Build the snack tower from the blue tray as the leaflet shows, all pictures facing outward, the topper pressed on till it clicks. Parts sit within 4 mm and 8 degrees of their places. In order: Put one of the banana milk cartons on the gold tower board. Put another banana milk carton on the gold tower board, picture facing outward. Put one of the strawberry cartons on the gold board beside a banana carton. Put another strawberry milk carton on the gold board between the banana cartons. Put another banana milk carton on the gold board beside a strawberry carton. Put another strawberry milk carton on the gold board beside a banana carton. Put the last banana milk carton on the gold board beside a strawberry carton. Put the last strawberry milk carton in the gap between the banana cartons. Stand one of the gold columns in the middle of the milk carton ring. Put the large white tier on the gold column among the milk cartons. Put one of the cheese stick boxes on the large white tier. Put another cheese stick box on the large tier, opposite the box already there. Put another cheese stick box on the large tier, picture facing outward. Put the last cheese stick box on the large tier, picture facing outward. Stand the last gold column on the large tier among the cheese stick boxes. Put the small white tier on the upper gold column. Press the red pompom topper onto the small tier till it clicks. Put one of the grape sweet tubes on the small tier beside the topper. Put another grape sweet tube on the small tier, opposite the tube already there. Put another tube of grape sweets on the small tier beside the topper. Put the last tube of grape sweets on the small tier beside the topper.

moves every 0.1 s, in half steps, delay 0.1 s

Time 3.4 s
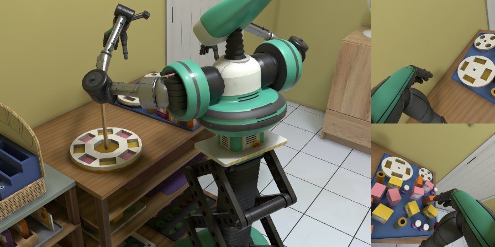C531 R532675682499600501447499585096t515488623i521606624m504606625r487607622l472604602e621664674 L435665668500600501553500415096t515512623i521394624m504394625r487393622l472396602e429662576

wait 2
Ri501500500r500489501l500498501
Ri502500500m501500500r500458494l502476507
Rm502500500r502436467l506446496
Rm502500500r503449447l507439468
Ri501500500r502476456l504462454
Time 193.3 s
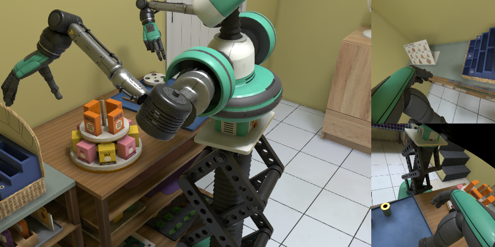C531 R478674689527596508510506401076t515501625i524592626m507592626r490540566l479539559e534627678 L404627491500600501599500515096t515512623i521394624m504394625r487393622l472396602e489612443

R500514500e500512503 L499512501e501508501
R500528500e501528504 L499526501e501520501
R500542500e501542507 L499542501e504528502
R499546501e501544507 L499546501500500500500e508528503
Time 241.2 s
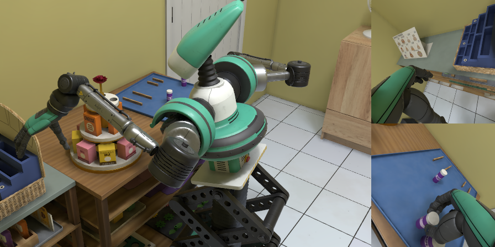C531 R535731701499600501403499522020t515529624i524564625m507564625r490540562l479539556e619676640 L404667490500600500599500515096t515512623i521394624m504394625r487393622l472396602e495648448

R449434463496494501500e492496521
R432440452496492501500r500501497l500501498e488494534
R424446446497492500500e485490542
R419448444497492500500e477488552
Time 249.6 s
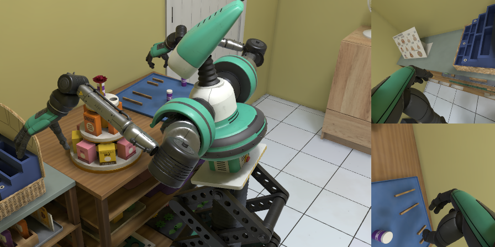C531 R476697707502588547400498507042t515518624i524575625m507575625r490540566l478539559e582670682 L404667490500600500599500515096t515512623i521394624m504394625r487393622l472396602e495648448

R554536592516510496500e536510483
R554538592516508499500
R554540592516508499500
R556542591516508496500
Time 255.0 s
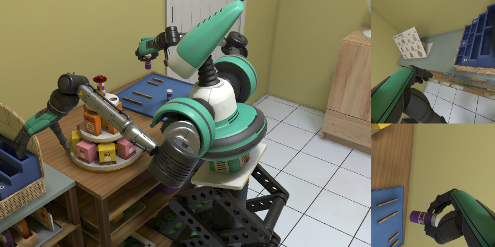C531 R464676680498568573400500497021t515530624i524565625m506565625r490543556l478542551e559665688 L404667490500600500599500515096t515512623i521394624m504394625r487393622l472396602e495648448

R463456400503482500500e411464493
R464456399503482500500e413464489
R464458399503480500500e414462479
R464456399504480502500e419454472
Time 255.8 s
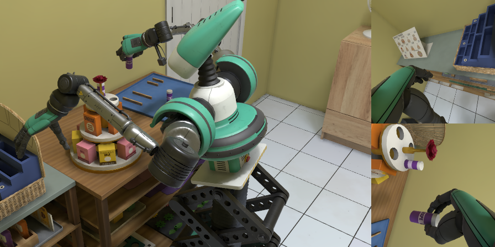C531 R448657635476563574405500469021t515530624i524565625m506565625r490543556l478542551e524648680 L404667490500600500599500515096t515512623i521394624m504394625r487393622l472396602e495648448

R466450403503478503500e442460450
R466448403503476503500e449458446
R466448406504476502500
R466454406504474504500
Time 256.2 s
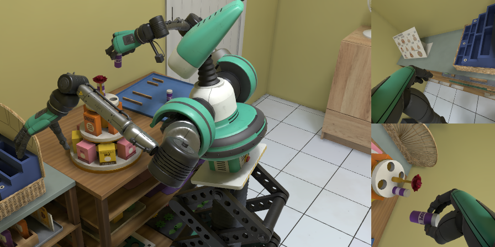C531 R441647615464561570411500454021t515530624i524565625m506565625r490543556l478542551e512640669 L404667490500600500599500515096t515512623i521394624m504394625r487393622l472396602e495648448

R463472403504472504500
R463498406504472504500
R464532416504474504500
R475568441503482503500e472520482
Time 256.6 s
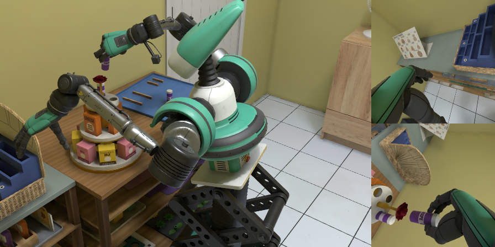C531 R433643595450558564421500438021t515530624i524565625m506565625r490543556l478542551e502636658 L404667490500600500599500515096t515512623i521394624m504394625r487393622l472396602e495648448

R488598473e483532505
R497608494499496501500e490540518
R501600501499498501500
R503582500
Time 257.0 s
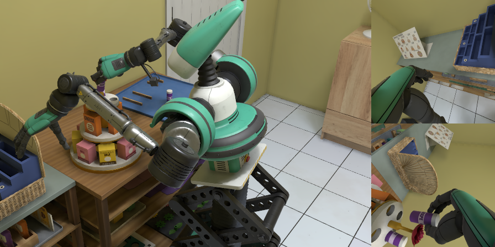C531 R430662589445557561425500433021t515530624i524565625m506565625r490543556l478542551e497641657 L404667490500600500599500515096t515512623i521394624m504394625r487393622l472396602e495648448

R501560499
R500538500
R501518501
R501504501
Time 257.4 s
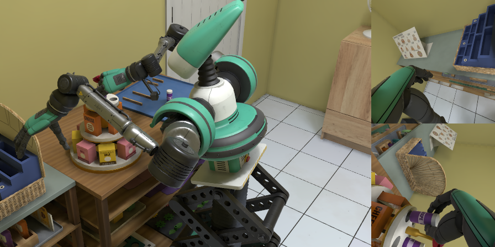C531 R430673589445557561425500433021t515530624i524565625m506565625r490543556l478542551e496647658 L404667490500600500599500515096t515512623i521394624m504394625r487393622l472396602e495648448

hold
hold
R494502506493498493500
R490506512488496487500
R491508514
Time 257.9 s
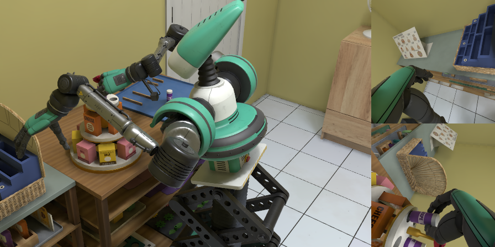C531 R430674589446559560426500433021t515530624i524565625m506565625r490543556l478542551e496648659 L404667490500600500599500515096t515512623i521394624m504394625r487393622l472396602e495648448

R498508507
R503506497
R504504493
R506502494499500499500
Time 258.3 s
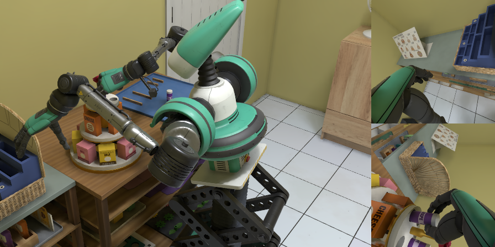C531 R429676591448564557426500432021t515530624i524565625m506565625r490543556l478542551e497650661 L404667491500600500599500515096t515512623i521394624m504394625r487393622l472396602e495648448

R503504497496500496500
R498504504490500490500
R491506511486500485500t500521493i498488496m500489496
R488508514482500484500
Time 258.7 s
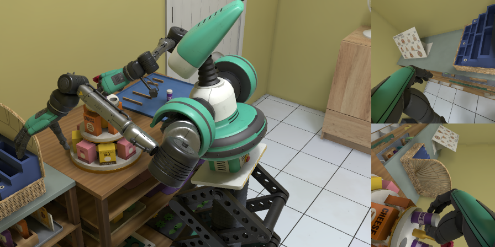C531 R429677590450567555427501432021t515530624i524565625m506565625r490543556l478542551e496651661 L404667490500600500599500515096t515512623i521394624m504394625r487393622l472396602e495648448

R490508512483500485500
R494504508489500491500
R499502501
hold
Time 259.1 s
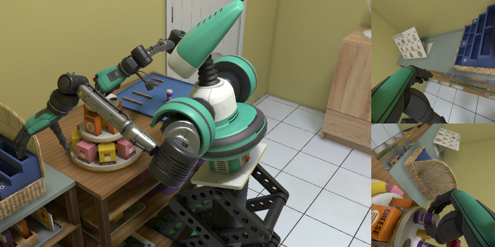C531 R428679592457577547427501432021t514529624i524565625m507565625r490543556l478542551e497655664 L404667491500600500599500515096t515512623i521394624m504394625r487393622l472396602e495648448

hold
hold
Rt501515496i499493498m499493497
Rt500503499i500498499m500498499
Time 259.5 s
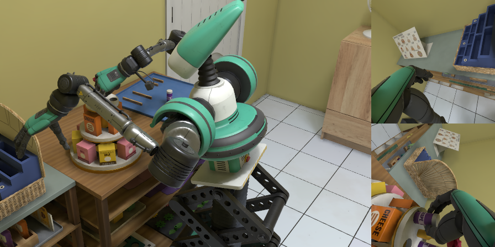C531 R428679592457577547427501432021t514529624i524565625m507565625r490543556l478542551e497655664 L404667490500600500599500515096t515512623i521394624m504394625r487393622l472396602e495648448

Rt500499500i500501500m500501500
Rt500499500i500502500m500501500
Rt500499500i500502500m500502500
Rt500498500i500503500m500503500
Rt500496500i500504500m500504500
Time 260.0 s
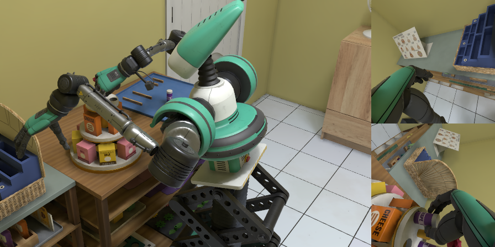C531 R428679592457577547427501432025t514527624i524567625m506567625r490543556l478542551e497655664 L404667490500600500599500515096t515512623i521394624m504394625r487393622l472396602e495648448

Rt500497500i500502500
Rt500497500r500500501l500500501
Rt501498500r500500503l500499503
R500490500t501495500i500504500m500503500r500499504l501497504e503490500
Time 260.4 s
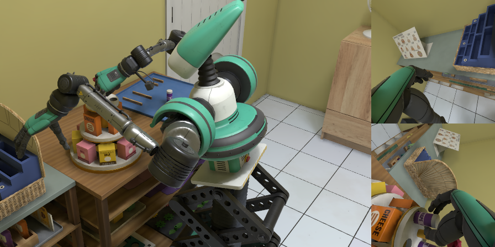C531 R428679592457577547427501432032t514523624i524570625m507571625r490543556l478542551e497655664 L404667490500600500599500515096t515512623i521394624m504394625r487393622l472396602e495648448

R500466500i500505500m500504500r500498507l501498505e504476496
R500438500r500499504l500499503
R500412500r500501504l500500502
R505404509r500500502l500500502
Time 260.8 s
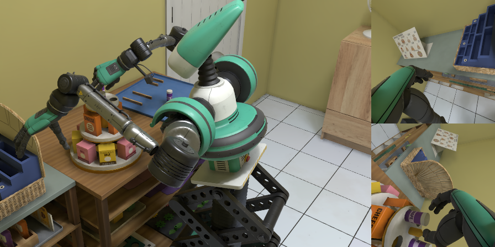C531 R427673592457577547427501432040t515519624i524575625m507575625r490541562l479539556e498651663 L404667490500600500599500515096t515512623i521394624m504394625r487393622l472396602e495648448

R518408533r500500502
R531426562501500501500l501500502
R542454587501498501500r500499501
R547486599501498501500r500499501l500500502e572522567
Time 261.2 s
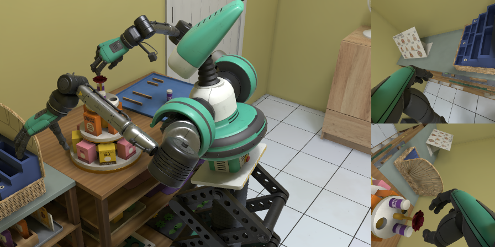C531 R432653601456576547427501432041t515519624i524575625m507575625r490541565l479539558e502646665 L404667490500600501599500515096t515512623i521394624m504394625r487393622l472396602e495648448

R544518602r500499501l500500501e580534570
R540540597
R538552596503498500500
R539556593
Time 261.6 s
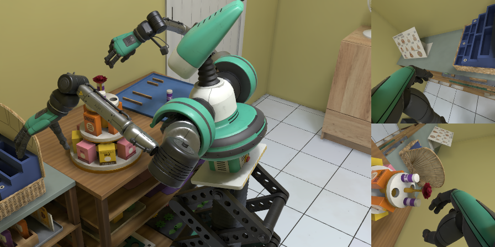C531 R440658621455576547428500431041t515519624i524575625m507575625r490540566l479539560e518652679 L404667490500600500599500515096t515512623i521394624m504394625r487393622l472396602e495648448

R539556593501498501500
R539556593
R538554596
R538554596503500500500
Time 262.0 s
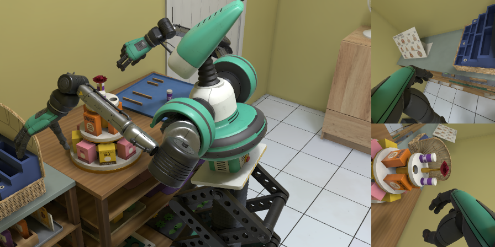C531 R448669641453575547429500430041t515519624i524575625m507575625r490540566l479539560e540664688 L404667490500600501599500515096t515512623i521394624m504394625r487393622l472396602e495648448

R540554594501498501500
R541554593501498501500
R543554592
R544554590
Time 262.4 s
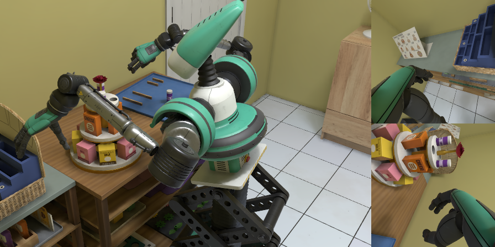C531 R456680660452574548429500429041t515519624i524575625m507575625r490540566l479539560e565670687 L404667490500600501599500515096t515512623i521394624m504394625r487393622l472396602e495648448

R546554592501498501500
R547556590
R550556588e569492462
R553558585501498501500e559500463
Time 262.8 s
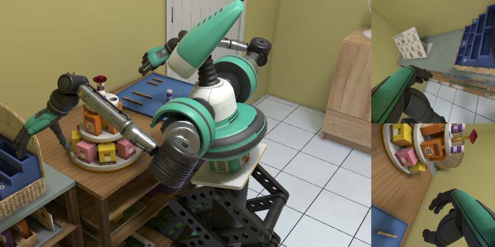C531 R465692679451573548430500428041t515519624i524575625m507575625r490540566l479539560e585668680 L404667490500600500599500515096t515512623i521394624m504394625r487393622l472396602e495648448

R556560582e553496463
R557566578e542496469
R558568572503500500500
R556566568
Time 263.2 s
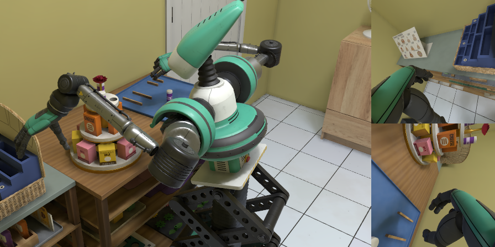C531 R476705696450572548431499428041t515519624i524575625m507575625r490540566l479539560e596667673 L404667490500600500599500515096t515512623i521394624m504394625r487393622l472396602e494648448

R554572559503498500500
R545568548
R532562531
R518550516500500500500
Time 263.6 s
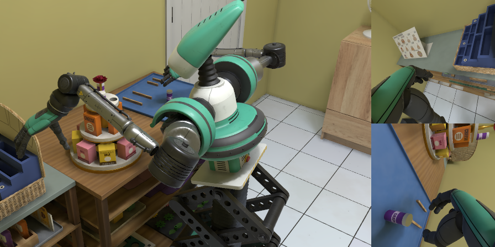C531 R486719707449571548431500427041t515519624i524575625m507575625r490540566l479539560e600669669 L404667490500600500599500515096t515512623i521394624m504394625r487393622l472396602e495648448

R506528506
hold
R500500500
hold
R500506500
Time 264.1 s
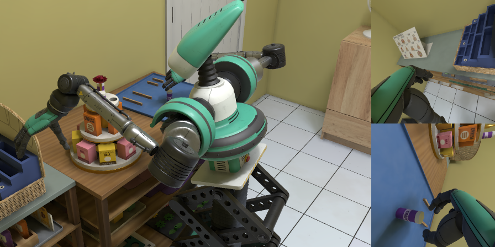C531 R487724709449571548431500427041t515519624i524575625m507575625r490540566l479539560e600669669 L404667490500600500599500515096t515512623i521394624m504394625r487393622l472396602e495648448

R500526500
R500544500
R500548500
R500538500
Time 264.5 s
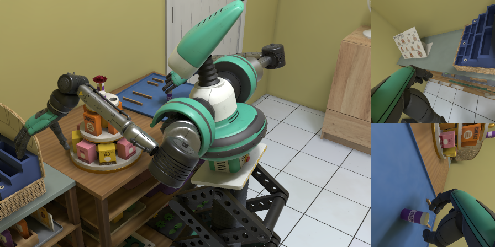C531 R487729709449571548431500427041t515519624i524575625m507575625r490540566l479539560e599670670 L404667490500600500599500515096t515512623i521394624m504394625r487393622l472396602e495648448

R500520500
R501506499
hold
Rt500503500i500497500m500496500
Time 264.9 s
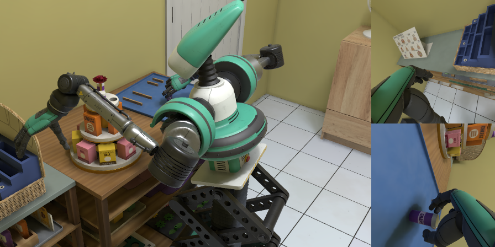C531 R487734709449571548431500427041t515519624i524575625m507575625r490540566l479539560e598671671 L404667490500600500599500515096t515512623i521394624m504394625r487393622l472396602e495648448

Rt500509500i500492500m500491500
Rt500511500i500490500m500488500
Rt500510500i500490500m500489500
Rt500503500i500497500m500495500
